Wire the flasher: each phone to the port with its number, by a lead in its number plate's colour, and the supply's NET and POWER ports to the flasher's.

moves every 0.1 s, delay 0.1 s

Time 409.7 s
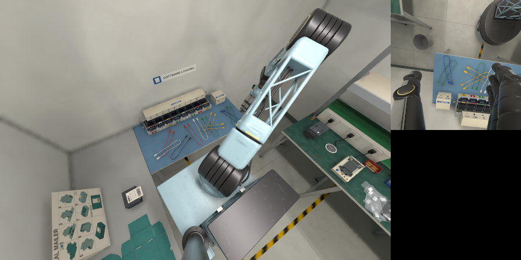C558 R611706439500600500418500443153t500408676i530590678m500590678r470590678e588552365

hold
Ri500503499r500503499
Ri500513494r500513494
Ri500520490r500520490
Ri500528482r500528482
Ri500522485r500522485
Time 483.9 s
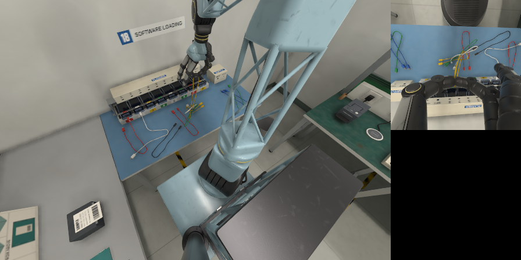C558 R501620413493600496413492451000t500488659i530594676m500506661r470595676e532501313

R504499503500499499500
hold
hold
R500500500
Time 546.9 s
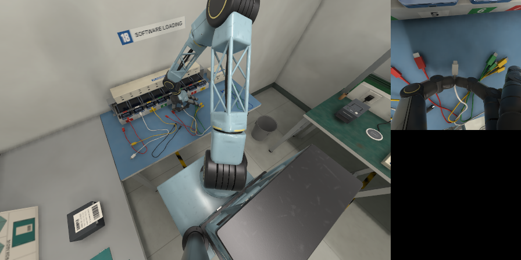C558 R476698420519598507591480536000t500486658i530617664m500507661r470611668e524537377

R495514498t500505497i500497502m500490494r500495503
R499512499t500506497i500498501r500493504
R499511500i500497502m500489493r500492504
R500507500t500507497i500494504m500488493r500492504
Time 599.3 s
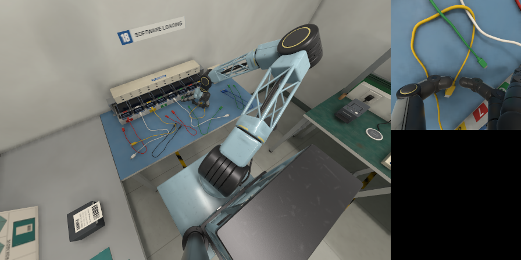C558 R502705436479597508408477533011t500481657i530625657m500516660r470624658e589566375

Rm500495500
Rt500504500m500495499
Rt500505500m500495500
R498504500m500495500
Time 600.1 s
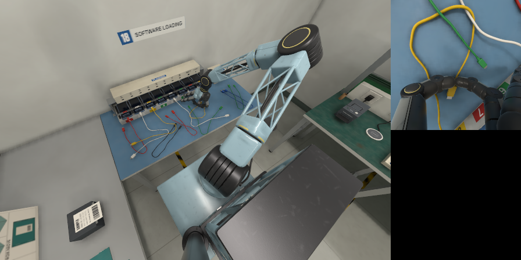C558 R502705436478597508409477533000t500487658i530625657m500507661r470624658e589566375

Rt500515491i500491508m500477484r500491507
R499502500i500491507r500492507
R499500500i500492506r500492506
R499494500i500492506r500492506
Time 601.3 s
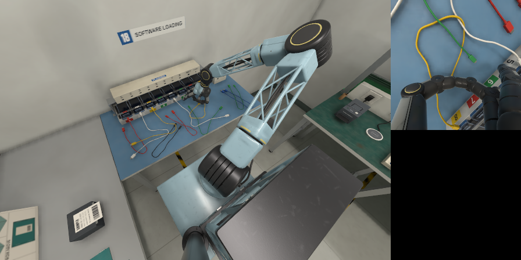C558 R502695436477597508409476533000t500488657i530600674m500504659r470600674e591561370

R506499497500506500500t500506496i500491504m500491493r500491504
R517498493500515500500t500502498i500491504m500497497r500491504
R525497489500524500500t500499500i500494502m500501500r500496501e493469481
R528497487500531500500t500498500i500503498m500501500r500505497e485462480
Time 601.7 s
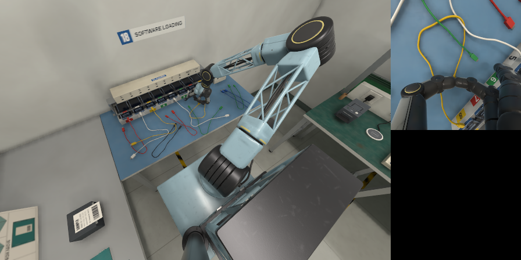C558 R505694435478597510413476542000t500488657i530592678m500506659r470591678e591557367

R529500485500533500500i500511495r500512494e477460481
R531503483500530500500i500515493r500515493e475464483
R529507483500522500500t500503498i500514493m500496497r500514493e482476488
R523513485t500508495i500508495m500488492r500508495e492490495
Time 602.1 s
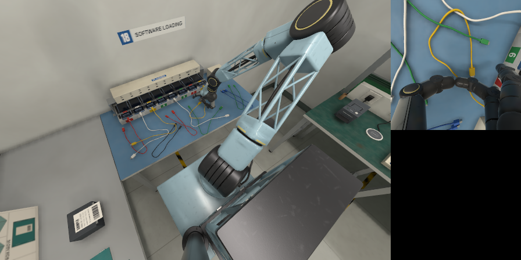C558 R517695429484597519439475576000t500486657i530600674m500507659r470600674e583542359

R515517489t500513492i500500499m500481486r500500499e498501502
R509517494500500499500t500509495i500492505m500486491r500492505e498505507
R504515497t500504497i500492505m500492495r500492505
R501513499t500500499i500491504m500498499r500491504
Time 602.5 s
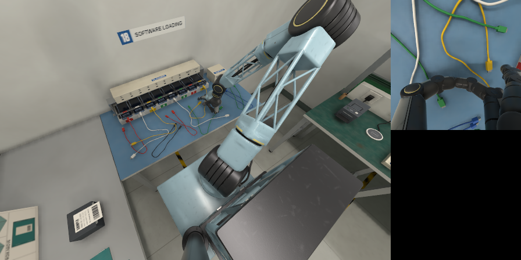C558 R525701424486597521447475581000t500488655i530604671m500505657r470605671e581540359

R500509500t500501500i500492504m500496499r500492504
R500504500t500507496i500498501m500488493r500498501
Rt500513493m500480487
Rt500513493i500500499r500500499
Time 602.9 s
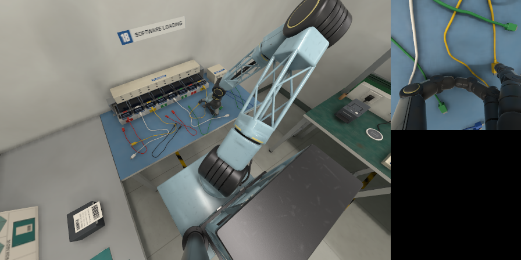C558 R525705424487597521446476581000t500487656i530595676m500505658r470596676e579542362

Rt500513493i500499500r500499500
Rt500511494i500502499m500483489r500502499
Rt500503498i500514493m500494496r500513493
Rt500495501i500517491m500508501r500520488
Rt500492502i500520487m500513502r500523484
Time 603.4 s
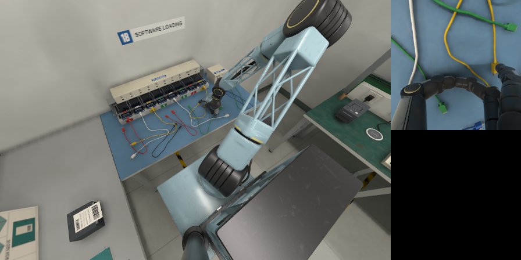C558 R525705424487597521446476581000t500488656i530599674m500505658r470599674e579542362

Ri500516489m500511502r500518487
Ri500513490r500510493
Ri500508493r500505496
hold
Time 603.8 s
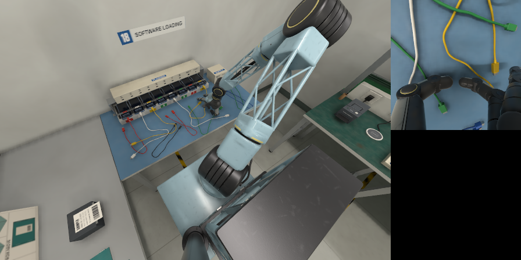C558 R525705424487597521446476581012t500481657i530621660m500517660r470623658e579542362

hold
Ri500504496
Ri500505496
hold
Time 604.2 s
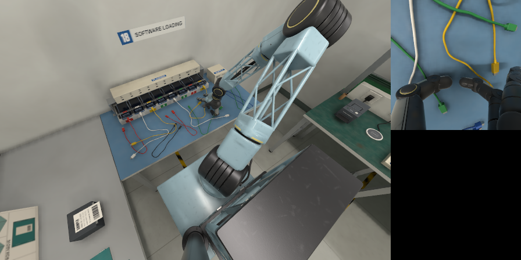C558 R525705424487597521446476581014t500480658i530621661m500517660r470624657e579542362

hold
R498487497i500501499m500501500
R494474494500498500500
R486467496500489500500e516494480
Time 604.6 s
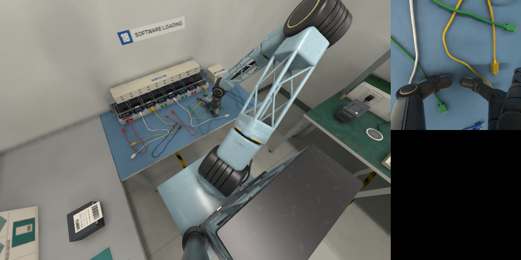C558 R524703424487597520446476581014t500480658i530625657m500517660r470624657e579541360

R477470502499480500500e527509487
R474476508498472499500e531522497
R471482508499467499500e529531507
R470488509499464499500e525536515
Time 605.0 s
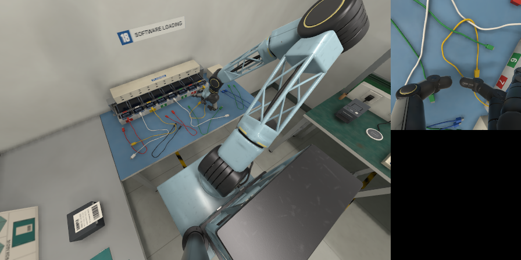C558 R516690424483597516427477565015t500480658i530625657m500518660r470624657e587542355

R471494509499464499500e518538521
R469498509499464499500
R469501509499464499500
R469504509499464499500e496536532
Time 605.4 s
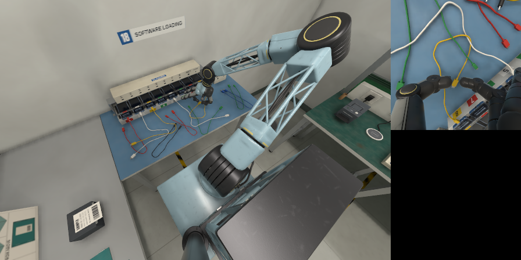C558 R504687427480598505404479520015t500480658i530625657m500518660r470624657e594556363

R467506509500465499500e491536533
R467508509501468499500
R467509508501473499500
R476508506500482499500
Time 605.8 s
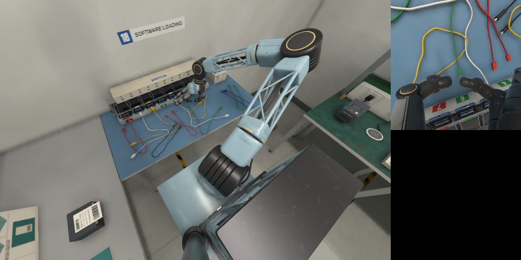C558 R491689431481598494406480471015t500480658i530625657m500518660r470624657e591570376

R489504503
hold
hold
R501502499500500500500
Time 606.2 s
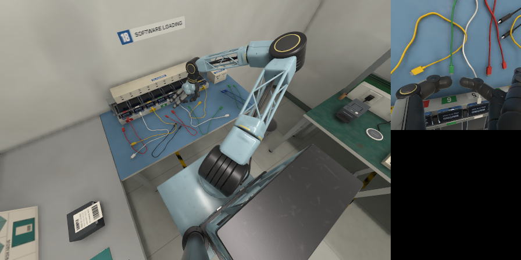C558 R485691432483598491412481456015t500480658i530625657m500518660r470624657e586574382

R503509494500498500500
R506517490500497500500e508510500
R507521489500497501500
R506521491500498501500
